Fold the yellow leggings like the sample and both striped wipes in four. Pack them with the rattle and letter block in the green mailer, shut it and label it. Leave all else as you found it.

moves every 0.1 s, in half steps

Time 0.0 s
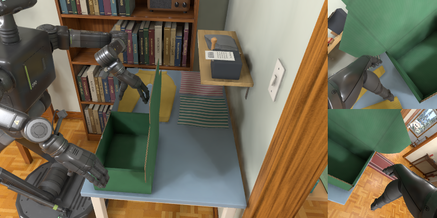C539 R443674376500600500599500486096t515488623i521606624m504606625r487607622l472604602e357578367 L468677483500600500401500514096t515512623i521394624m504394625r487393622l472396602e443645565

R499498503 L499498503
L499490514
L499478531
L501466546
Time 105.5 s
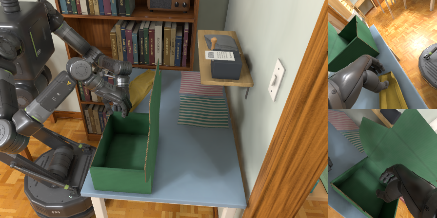C539 R458659440500600500599500512030t515524624i521569625m504570625r488570622l472572609e381648393 L448712502501600507506493600032t515476625i521430625m504429625r487429622l473427609e403676581

hold
L501504502
L500508500
L502510499
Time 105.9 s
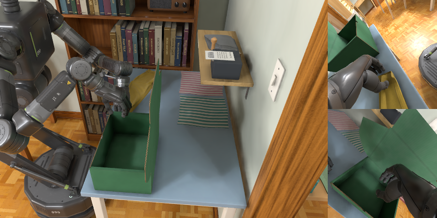C539 R458659440500600500599500512030t515524624i521569625m504570625r488570622l472572609e381648393 L448713502501600507506493600032t515476625i521430625m504429625r487429622l473427609e403676580

L502510499
L503510501
L502510499
L500506500
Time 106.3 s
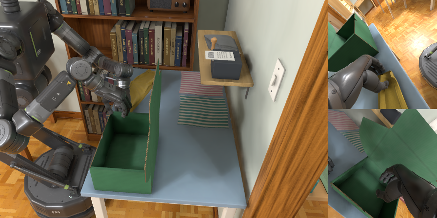C539 R458659440500600500599500512030t515524624i521569625m504570625r488570622l472572609e381648393 L449715502501600507506493600032t515476625i521430625m504429625r487429622l473427609e403676580

hold
hold
L498500501
L498502501
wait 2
L500502504t500497499r500504500l500504500
Lt500492499i500502500m500501500r500505500l500505500
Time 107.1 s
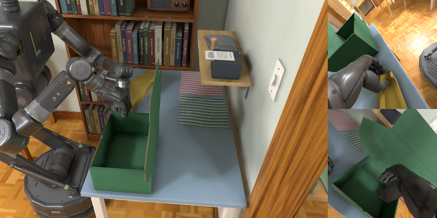C539 R458659440500600500599500512030t515524624i521569625m504570625r488570622l472572609e381648393 L448716502501600507506493600031t515475624i521430625m504429625r487431622l473429609e402676580

L500502507t501487497i500505499m500503499
L500502509t501483496i500509498m500504499
L500500509t501486496i500508498m500504499r500502500l500502500
L500498507i500506499m500504499r500502500l500503500
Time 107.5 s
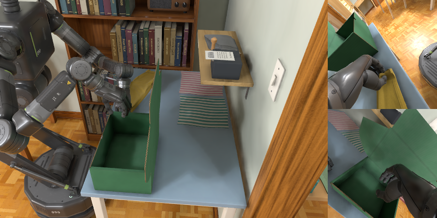C539 R458659440500600500599500512030t515524624i521569625m504570625r488570622l472572609e381648393 L449716503501600507506493600009t516459621i521438623m504434624r487435622l473433609e402676580

L499498505t501495499r500503500l500503500
L499498505i500503500m500503500l500503500
L500498507t500497499r500503500
L500498507t500497499i500504499m500503500l500502500
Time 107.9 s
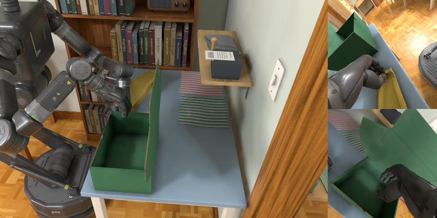C539 R458659440500600500599500512030t515524624i521569625m504570625r488570622l472572609e381648393 L449716504501600507506493600003t516456620i521440624m504436624r487438622l473436609e402676581

L500500507t500496499m500503500r500503500l500502500
L499498505i500504499l500502500
L499498505m500502500l500502500
L499498505t500496499i500505499m500502500r500501500l500502500
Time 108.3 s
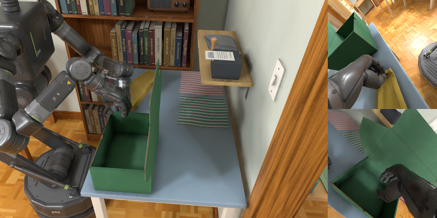C539 R458659440500600500599500512030t515524624i521569625m504570625r488570622l472572609e381648393 L449716505501600507506493600000t516455620i521441624m504439624r488441622l472439609e402677582

L500498507r500502500
Lt501495499m500502500l500502500
Li500506498
Lm500502499r500501500
Lt500494498i499507498m500502499r500502500l500501500
hold
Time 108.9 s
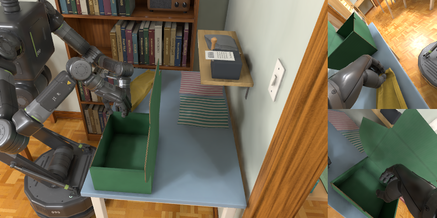C539 R458659440500600500599500512030t515524624i521569625m504570625r488570622l472572609e381648393 L449716505501600507506493600000t516455621i521440625m504441624r488444622l472441609e402677582

Lm500502500l500501500
L499500503i500508498
Ll500501500
Lt501493497m500502499r500501500
Ll500501500
Li499508497
hold
L499494503498500501500
L501482506496500500500
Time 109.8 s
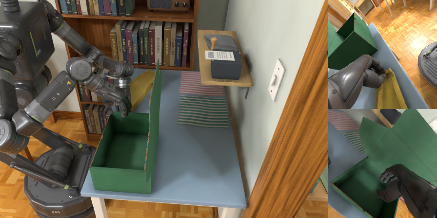C539 R458659440500600500599500512030t515524624i521569625m504570625r488570622l472572609e381648393 L449715506500600507506493600000t516455621i520441625m504442624r488445622l472443609e402677582

L502474508494500501500
L502470508493500500500
L502470508493500500500
L502468508493500500500
